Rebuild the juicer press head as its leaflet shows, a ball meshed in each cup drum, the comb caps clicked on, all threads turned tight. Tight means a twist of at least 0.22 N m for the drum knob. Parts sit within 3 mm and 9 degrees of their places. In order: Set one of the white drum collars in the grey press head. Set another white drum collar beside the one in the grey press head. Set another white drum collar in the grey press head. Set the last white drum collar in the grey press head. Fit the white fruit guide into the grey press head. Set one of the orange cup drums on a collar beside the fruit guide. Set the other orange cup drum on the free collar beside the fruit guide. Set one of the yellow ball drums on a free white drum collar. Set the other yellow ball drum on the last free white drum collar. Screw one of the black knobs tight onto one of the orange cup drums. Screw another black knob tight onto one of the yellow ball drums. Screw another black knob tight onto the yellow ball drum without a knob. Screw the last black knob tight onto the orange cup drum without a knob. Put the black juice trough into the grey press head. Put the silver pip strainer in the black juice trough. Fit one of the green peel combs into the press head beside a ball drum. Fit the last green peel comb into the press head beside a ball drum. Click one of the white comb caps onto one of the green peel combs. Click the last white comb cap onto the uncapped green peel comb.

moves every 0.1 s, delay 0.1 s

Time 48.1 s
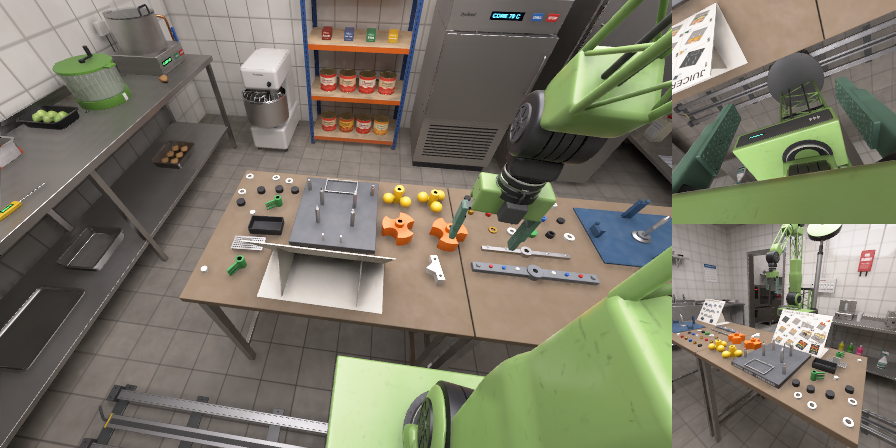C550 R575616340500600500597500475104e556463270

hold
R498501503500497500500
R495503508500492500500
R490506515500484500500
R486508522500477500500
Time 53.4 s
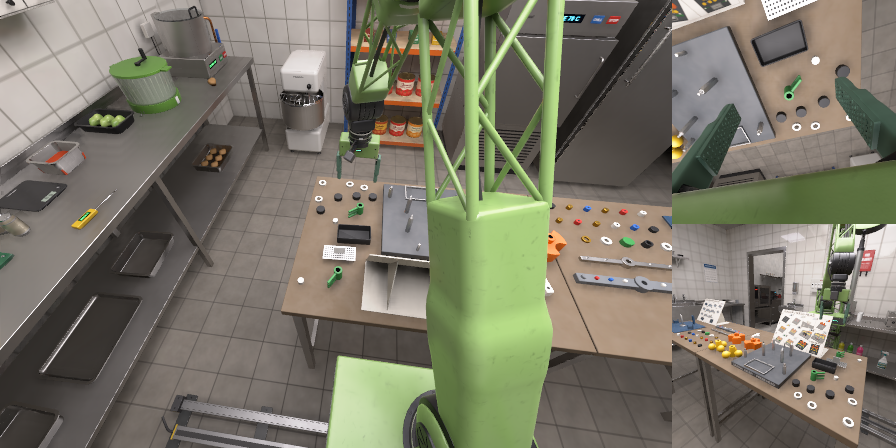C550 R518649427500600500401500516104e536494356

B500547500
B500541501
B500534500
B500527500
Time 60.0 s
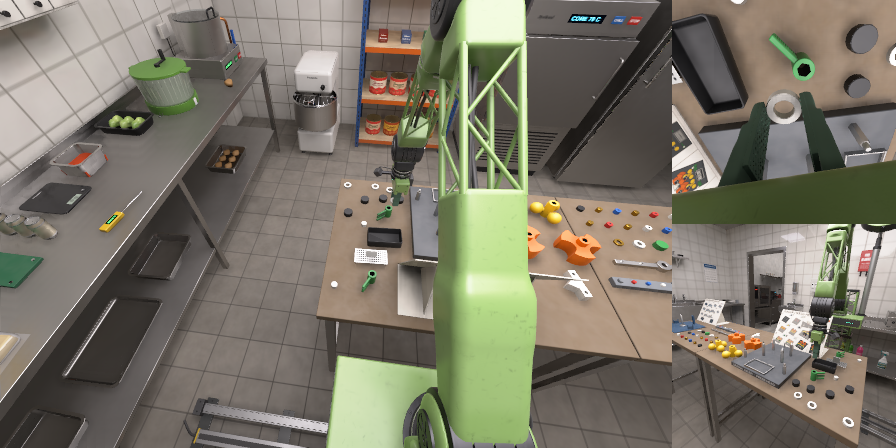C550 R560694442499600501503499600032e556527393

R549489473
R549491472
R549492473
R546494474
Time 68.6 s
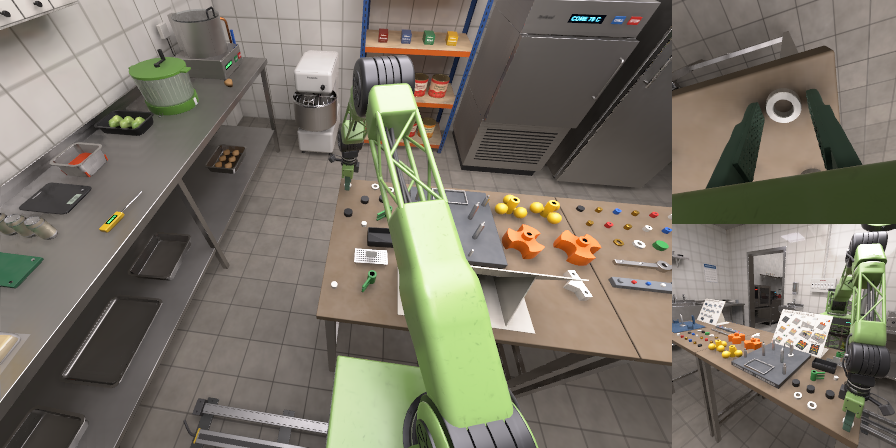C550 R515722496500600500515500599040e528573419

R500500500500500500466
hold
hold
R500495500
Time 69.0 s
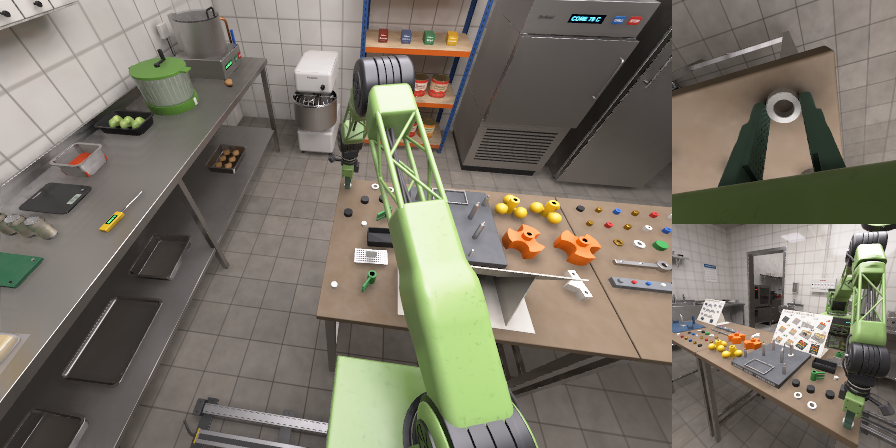C550 R515722496500600500515500599032e527573419

R500487500
R506477496
R517470490
R529469484
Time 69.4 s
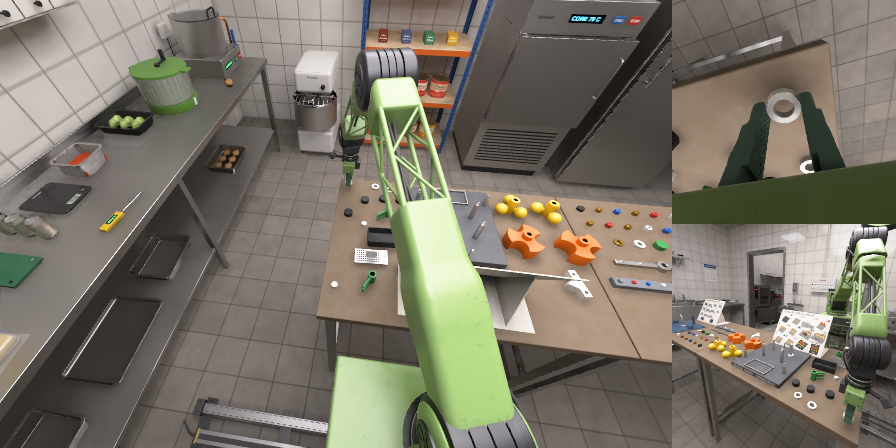C550 R517715495500600500515500599032e528569417

R538471478
R543476475
R546479473
R546482473
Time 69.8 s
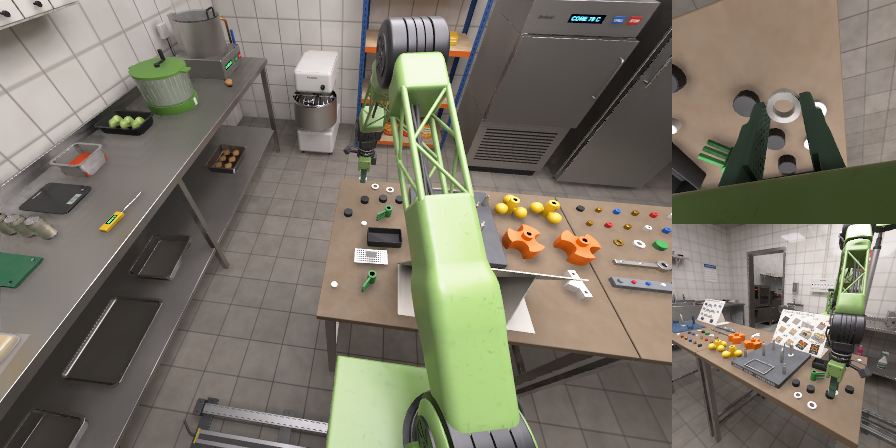C550 R533703485500600500515500599032e538554411

R546484473
R548485473
R548486472
R548487472
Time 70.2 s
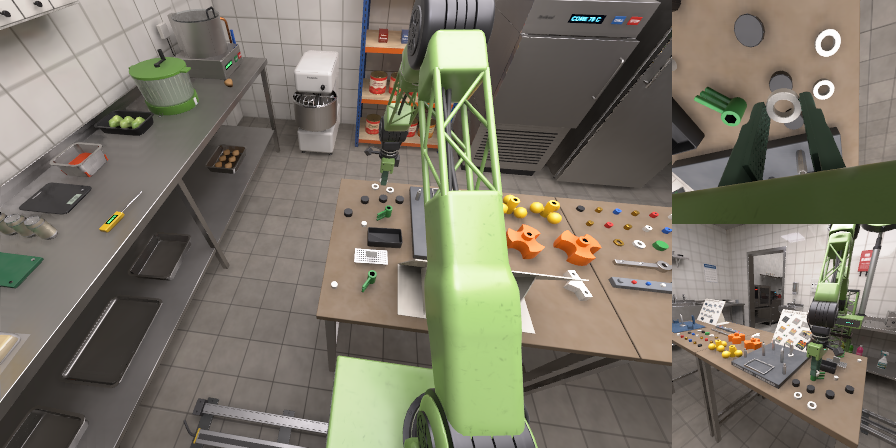C550 R553696473500600500515500599032e552542405

R548488472
R548489472
R548490472
R548491472
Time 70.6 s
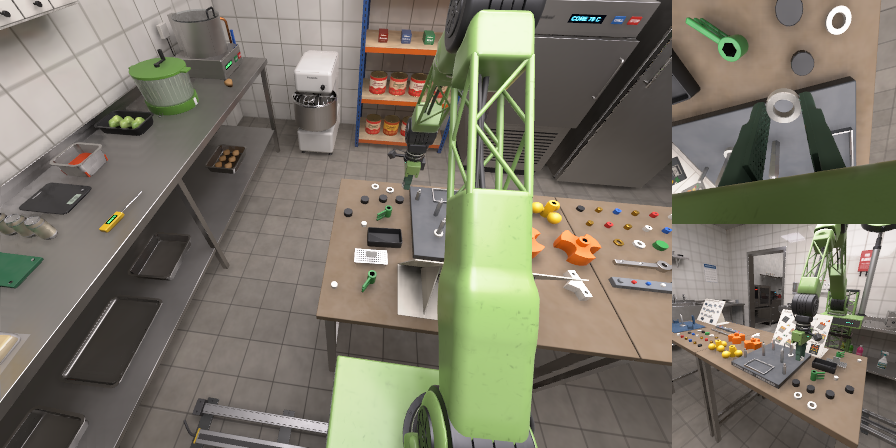C550 R574691461500600500515500599032e566533398

R549492472
R547493474
R543496475
R534499480
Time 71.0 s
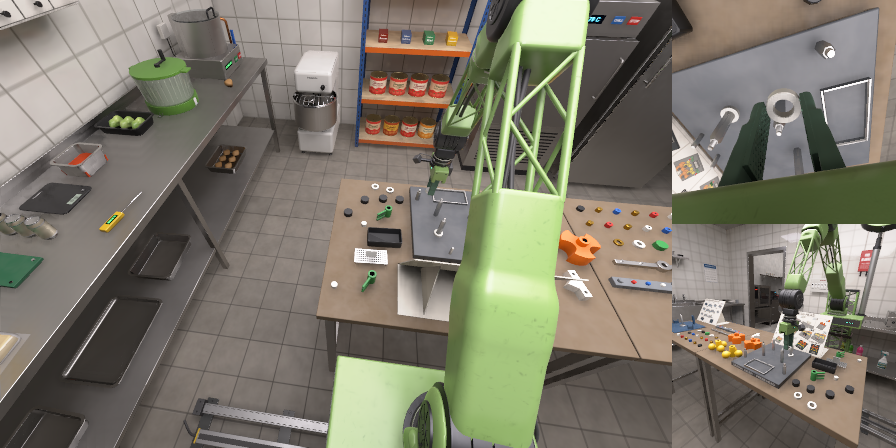C550 R594688450499600500515500599032e580527391

R524501486
R513502492
R505502497
hold
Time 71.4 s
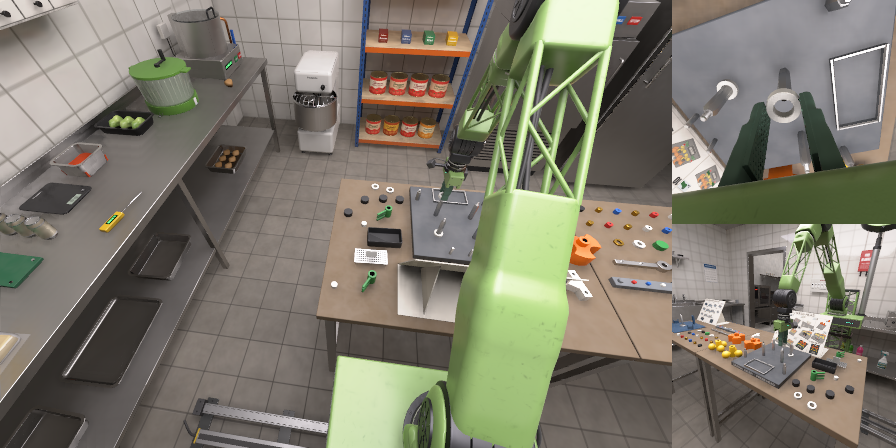C550 R603689444500600500515500599032e588526388

hold
hold
R500506500
R500512500
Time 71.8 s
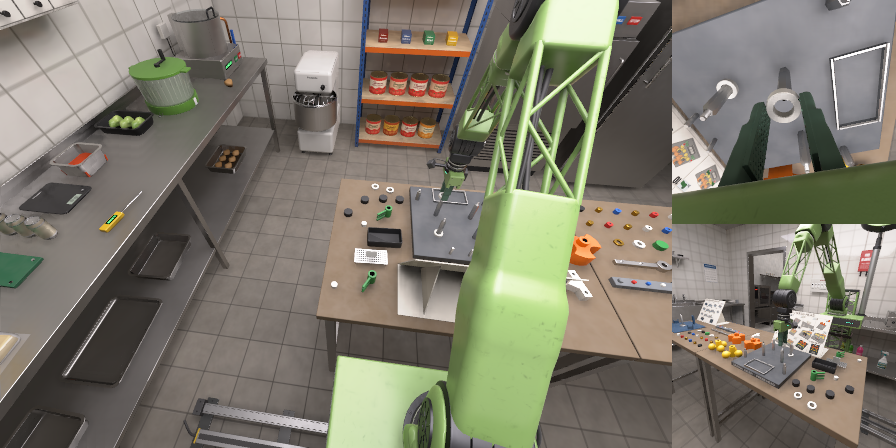C550 R603689444500600500515500599032e588526388

R500515501
R500515501
R500515500
R500517500
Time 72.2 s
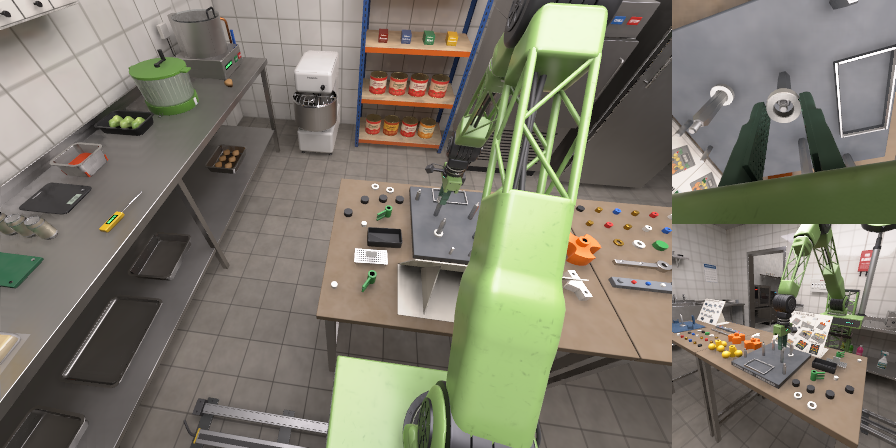C550 R603695445500600500515500599032e589530391

R500523500
R500529500
R500531500
R500528500
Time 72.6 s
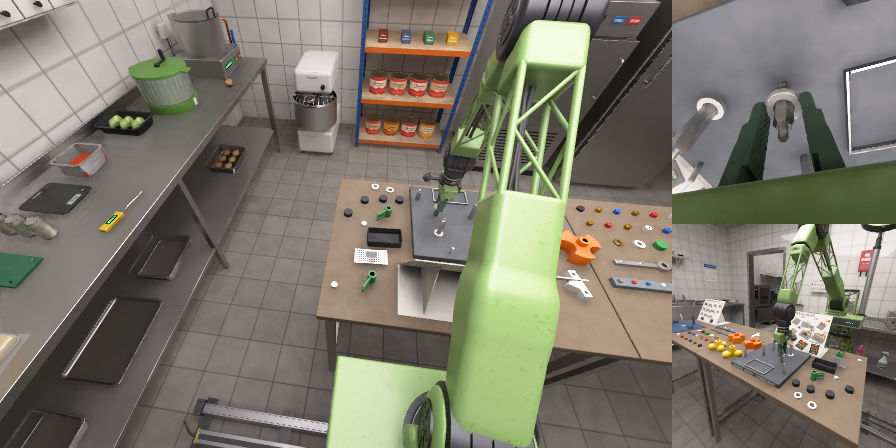C550 R603706444500600500515500599032e590537396

R500521500
R500514500
R500506500
R500502500
